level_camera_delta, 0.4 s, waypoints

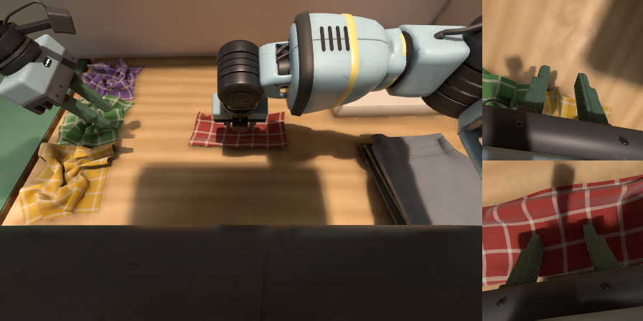R -3 379 312, -1 94 34, 100 0 1, 50. L -275 277 254, 29 96 5, 19 -1 -98, 32. Base. Head 0 62. Camera 1217, 0 88 47, 100 0 0

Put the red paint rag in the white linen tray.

R500523500500501501500 L501500500501500500500 B500500500
